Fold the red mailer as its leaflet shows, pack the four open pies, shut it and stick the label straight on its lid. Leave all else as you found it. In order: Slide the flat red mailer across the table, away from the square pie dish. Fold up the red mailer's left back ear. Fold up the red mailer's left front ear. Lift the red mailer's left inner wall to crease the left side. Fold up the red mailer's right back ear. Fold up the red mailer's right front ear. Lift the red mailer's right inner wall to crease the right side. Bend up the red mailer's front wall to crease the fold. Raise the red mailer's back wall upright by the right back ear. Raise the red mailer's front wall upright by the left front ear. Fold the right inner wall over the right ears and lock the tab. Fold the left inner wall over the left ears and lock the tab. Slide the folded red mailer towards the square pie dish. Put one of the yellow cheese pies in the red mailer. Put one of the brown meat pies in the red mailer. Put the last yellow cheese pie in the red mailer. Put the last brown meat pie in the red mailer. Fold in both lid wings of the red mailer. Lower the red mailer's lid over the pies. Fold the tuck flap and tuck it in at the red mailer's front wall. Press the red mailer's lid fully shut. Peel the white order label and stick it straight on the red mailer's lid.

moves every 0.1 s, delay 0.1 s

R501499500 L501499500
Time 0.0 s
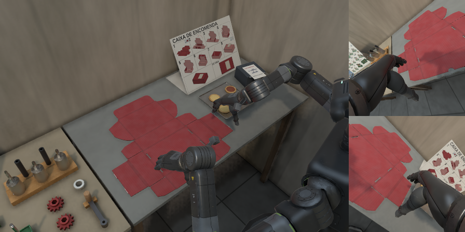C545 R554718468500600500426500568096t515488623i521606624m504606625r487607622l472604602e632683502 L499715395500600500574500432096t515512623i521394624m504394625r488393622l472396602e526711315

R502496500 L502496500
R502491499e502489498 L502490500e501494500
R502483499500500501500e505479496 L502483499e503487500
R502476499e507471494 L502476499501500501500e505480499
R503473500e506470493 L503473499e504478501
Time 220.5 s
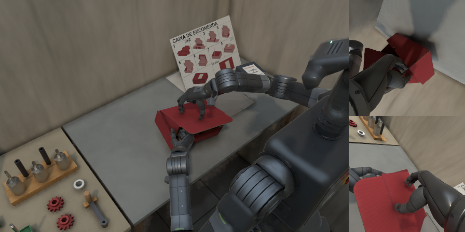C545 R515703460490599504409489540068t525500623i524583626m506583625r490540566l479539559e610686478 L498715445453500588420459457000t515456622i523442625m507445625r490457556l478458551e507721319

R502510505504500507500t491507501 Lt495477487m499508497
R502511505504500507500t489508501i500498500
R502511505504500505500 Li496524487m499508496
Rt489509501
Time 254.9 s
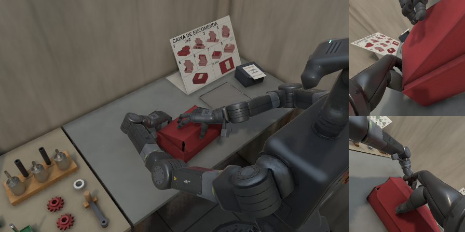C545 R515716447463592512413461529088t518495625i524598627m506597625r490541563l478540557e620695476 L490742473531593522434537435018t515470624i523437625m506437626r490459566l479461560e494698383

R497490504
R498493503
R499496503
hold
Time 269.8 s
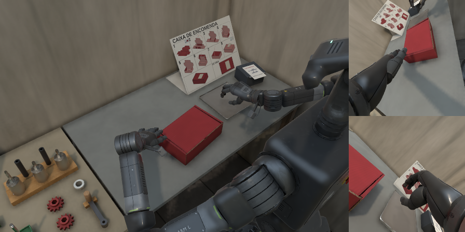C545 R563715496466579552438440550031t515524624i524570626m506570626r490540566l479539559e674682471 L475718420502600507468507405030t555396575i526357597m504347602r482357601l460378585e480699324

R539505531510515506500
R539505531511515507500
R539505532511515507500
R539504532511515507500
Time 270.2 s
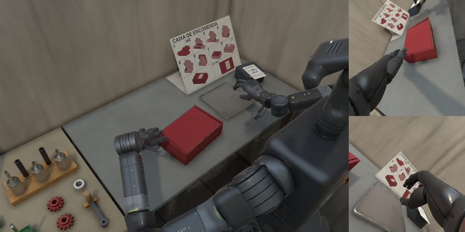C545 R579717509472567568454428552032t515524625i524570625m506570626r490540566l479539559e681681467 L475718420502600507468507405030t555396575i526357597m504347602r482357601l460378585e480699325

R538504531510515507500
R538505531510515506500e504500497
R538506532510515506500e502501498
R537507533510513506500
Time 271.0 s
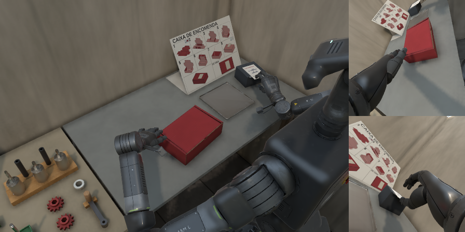C545 R608724536487548587480413545032t515524625i524570625m506570626r490540566l479539559e684681464 L475718420502600507468507405030t555396575i526357597m504347602r482357601l460378585e480699325

R518514522
R507505509
hold
R499499499500501500500
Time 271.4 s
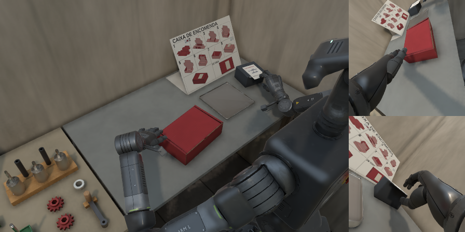C545 R615729543487548587480413545032t515524625i524570625m506570626r490540566l479539559e684682464 L476718420502600506468507405030t555396575i526357597m504347602r482357601l460378585e480699325

hold
hold
R498499508t500502499m500498499
R496499517t500508499i500498500m500496499r500500499l500500499
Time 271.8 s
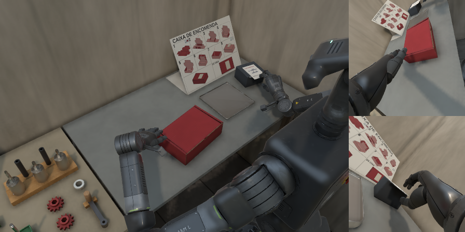C545 R614729543487548587480413545032t515524624i524570625m506570626r490540566l479539559e684682464 L475718420502600506468507405030t555396575i526357597m504347602r482357601l460378585e480699325

R495498522t500502500i500499500r500500501l501500500
R495499520t500503500i500499500r500500501
R497498513t501514496i499492498m500492497r500500498l500500499
Rt500499500i500499500m500501500r500500499l500500501
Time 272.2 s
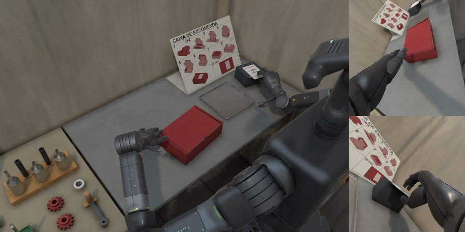C545 R613729552487548587480413545024t515528624i523568625m506566625r490540566l479539559e681684466 L475718420502600506468507405030t555396575i526357597m504347602r482357601l460378585e480699325

R500499500t501508498i500496499m500496499r500500499l500500499
Rt499494502i501502501m500501502r500500501l500500501
Rt500500501i500498501m500498501r500500501
Ri500499501m500498501
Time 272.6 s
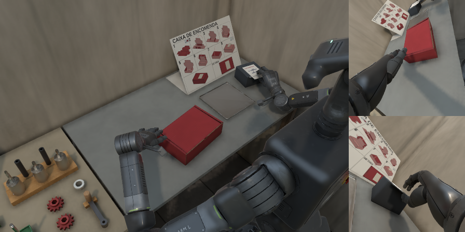C545 R613729552487548587480413545016t515533623i524565625m506563625r490540565l479539559e681684466 L476718420502600506468507405030t555396575i526357597m504347602r482357601l460378585e480699325

Rt500502501i500497501m500496501
Rt500503500i500495500m500496500
Rt500503500i500495500m500495500
Rt500504500i500494500m500494500
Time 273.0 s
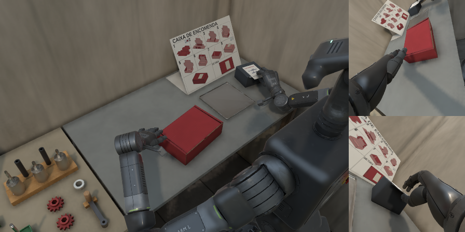C545 R613729552487548587480413545011t515534624i524561626m506560625r490540566l478539560e681684466 L475718420502600506468507405030t555396575i526357597m504347602r482357601l460378585e480699325

Ri500495500
Rt500503500i500494500m500495500
Rt500504500i500494500m500495500
Rt500504500i500495500
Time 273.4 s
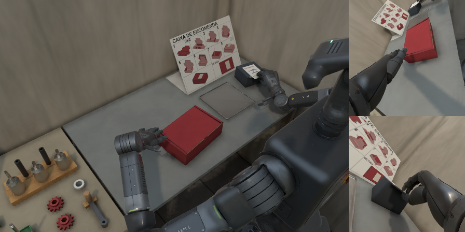C545 R613729552487548587480413545002t515537624i524555626m506553626r490540566l478539560e681684466 L475718420502600506468507405030t555396575i526357597m504347602r482357601l460378585e480699325

Rt500508498i499495498m500496498
Rt502523489i497489494m499490493r500500498l501500498
Rt505536479i495482490m498484488r500500497
Rt505536478i495480489m498481487l501500497
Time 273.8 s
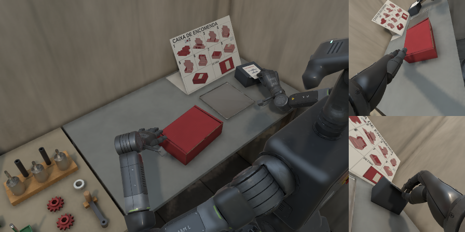C545 R613728552487548587480413545000t515541624i524553625m506552625r490540565l479539559e681684466 L475718420502600507468507405030t555396575i526357597m504347602r482357601l460378585e480699325

Rt505535480m498480488r500500497l501500497
Rt504533481i494480490r500500497
Rl501500498
Rr500500497l500500498
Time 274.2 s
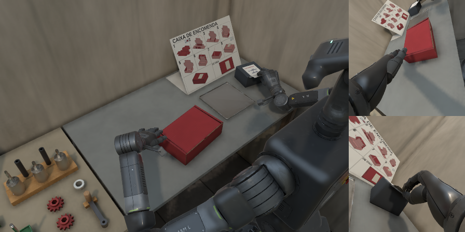C545 R613728552487547587480413544000t516542623i524553625m507552625r490540561l479539556e681684466 L475718420502600507468507405030t555396575i526357597m504347602r482357601l460378585e480699325

hold
Rr500501497l500500498
R499503499499500499500
hold
Rm497480487r499501498l500501499
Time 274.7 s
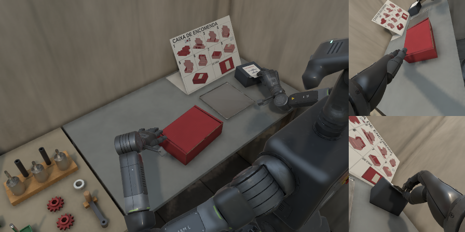C545 R613728552488547587480412544000t516542623i525552625m507552625r490541558l479539553e680684466 L475718420502600507468507405030t555396575i526357597m504347602r482357601l460378585e480699325

R500500498
R500494497
R499486496r500502499l500501499e506487502
R498479493
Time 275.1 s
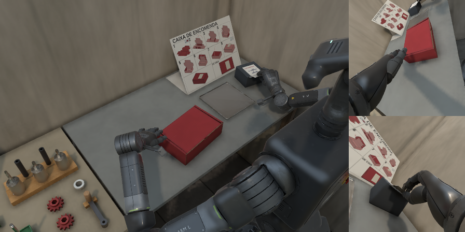C545 R613727553488548587480413545000t516542623i525552625m507552625r490541557l478540552e681683466 L475718420502600506468507405030t555396575i526357597m504347602r482357601l460378585e480699324

R497473490
R495470489
R493468490
R492468489
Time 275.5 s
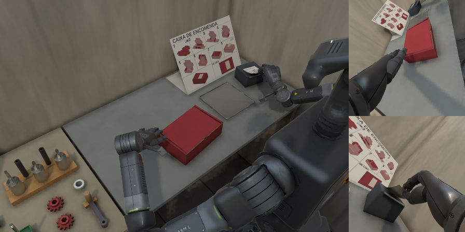C545 R611717549488548587480413545000t516542623i525551625m507551625r490543556l478541551e685676466 L476718420502600507468507405030t555396575i526357597m504347602r482357601l460378585e480699325

R492468490
R492468489
R494475491
R497486495
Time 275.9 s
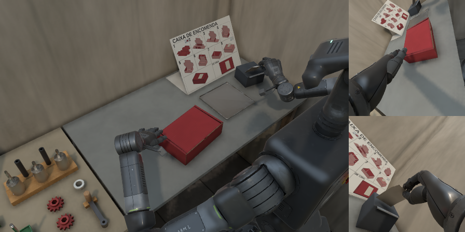C545 R608705545488548587480413545000t516542623i525551625m507551625r490543556l478541551e687671466 L475718420502600506468507405030t555396575i526357597m504347602r482357601l460378585e480699325

R499495499
Rt505533480l500501500
hold
hold
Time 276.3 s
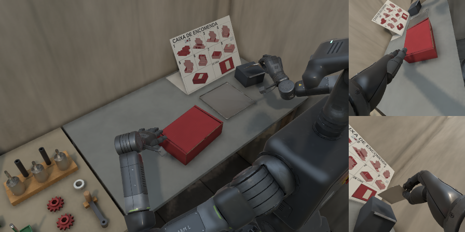C545 R608703544488548587480413545000t516542623i525551625m507551625r490543556l478542551e687671466 L475718420502600506468507405030t555396575i526357597m504347602r482357601l460378585e480699325

hold
hold
hold
hold
R485500484500498500500 L506502505500500499500
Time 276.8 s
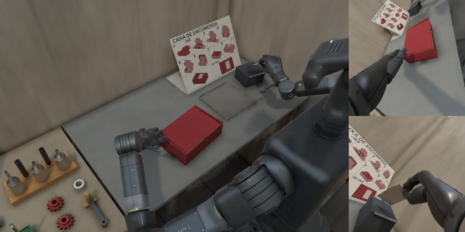C545 R608703544488548587480413545000t516543623i525551625m507551625r490543556l478542551e687671466 L475718420502600506468507405030t555396575i526357597m504347602r482357601l460378585e480699325

R470500469501496501500 L512504510499500498500
R460500460501495501500e486519505 L516506514499500497500
R460499461502495501500 L517506515499499496500
R460499461502495500500 L517506514499499496500
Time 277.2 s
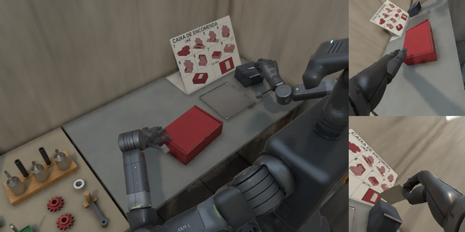C545 R597703533483547587478412543000t516543623i525551625m507551625r490543556l478542551e683677468 L480720424505600505469507405030t555396575i526357597m504347602r482357601l460378585e481702329

R461500460501495500500 L517506514499500497500
R461500460501495501500 L517506514499500497500
R462499461501495501500t506533481m497480487e474527502 L516506513499500497500
R462499461501496501500e471527502 L510503508
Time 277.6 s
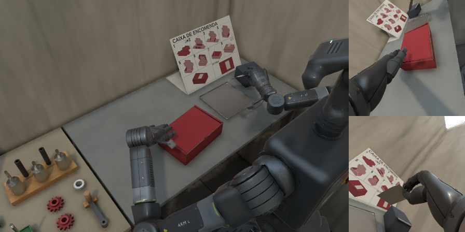C545 R581703518477545586476412540000t516543623i525551625m507551625r490543556l478542551e674688468 L487723429510599504470506405030t555396575i526357597m504347602r482357601l460378585e483704335

R461499461501495501500 L504501503500500499500
R460499460502495501500 L501499500
R460500460502495500500
R461499461501495500500e463526495
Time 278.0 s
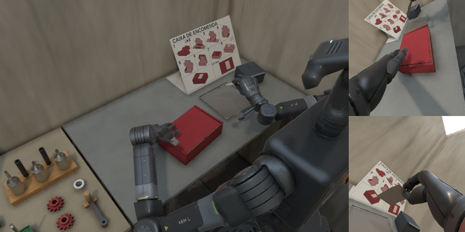C545 R565703502472543586475411537000t516543623i525552625m507551625r490543556l478542551e661700467 L489724431511599503470507405030t555396575i526357597m504347602r482357601l460378585e483705336

R462500461501495501500e462523495
R462499461501495501500e461522492
R462500461501495501500e461521489
R463500463501495501500e461519488
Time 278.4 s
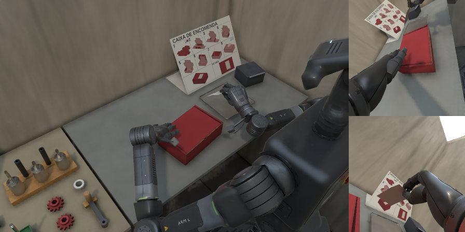C545 R550703487466542584473410534000t516543623i525552625m507551625r490543556l478542551e646709464 L489723431511599503470507405030t555396575i526357597m504347602r482357601l460378585e483705336

R465501464502495501500e463516488
R468503467502495501500
R471505470501495501500
R473507472501495500500
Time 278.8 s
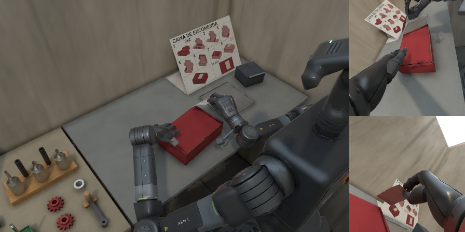C545 R535704473460539583472409530000t516543623i525552625m507551625r490543556l478542551e632715459 L489724431511599503470507405030t555396575i526357597m504347602r482357601l460378585e483705336

R475507473501496500500e475508488
R479505478500497500500
R484503483
R491501490
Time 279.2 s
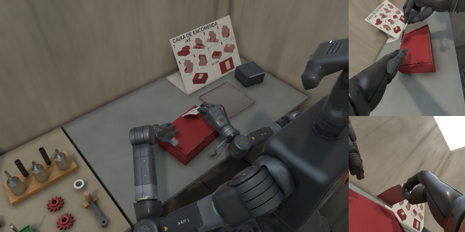C545 R525706463456539581471409528000t516543623i525552625m507551625r490543556l478542551e623718454 L489724431511599503470507405030t555396575i526357597m504347602r482357601l460378585e483705336

hold
hold
hold
hold
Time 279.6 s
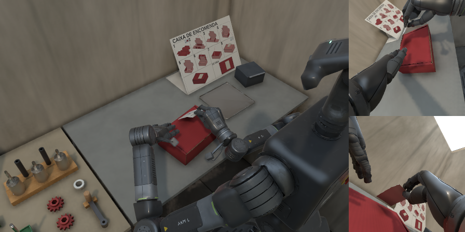C545 R524707462456539581471409528000t516543623i525552625m507551625r490543556l478542551e622718453 L489724431511599503470507405030t555396575i526357597m504347602r482357601l460378585e483705336

hold
R502499501 L501499501
hold
hold
R502500501
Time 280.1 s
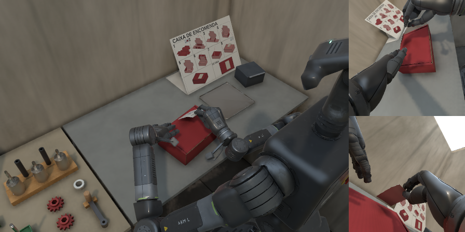C545 R524707462456539581471409528000t516543623i525552625m507551625r490543556l478542551e623718454 L489724431511599503470507405030t555396575i526357597m504347602r482357601l460378585e483705336

hold
hold
R500502500 L503499502
R500505499 L505499504
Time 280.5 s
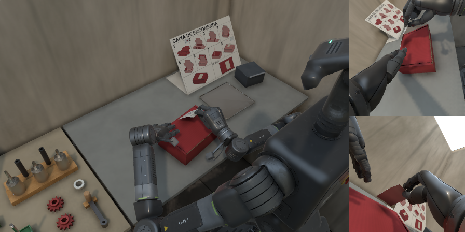C545 R524707462456539581471409528000t516543623i525552625m507551625r490543556l478542551e623718454 L489724431511599503470507405030t555396575i526357597m504347602r482357601l460378585e483705336

R500507499t506532482i494480490m498480486 L507498506
R500507499 L507498506
R500508500 L507499506
R501510499 L506499505
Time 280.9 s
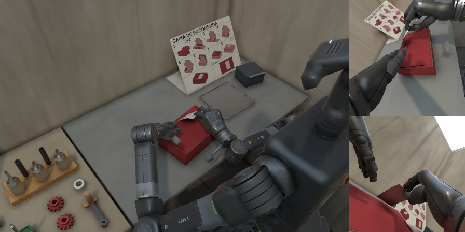C545 R524710462456539581471409528000t516543623i523552625m506551624r490543556l478542551e623719452 L491723433511599504470507405030t555396575i526357597m504347602r482357601l460378585e484706338

R504512497 L506499505
R507514495 L506499505
R509516494e506503497 L507499506
R509517493e505503497 L507499506
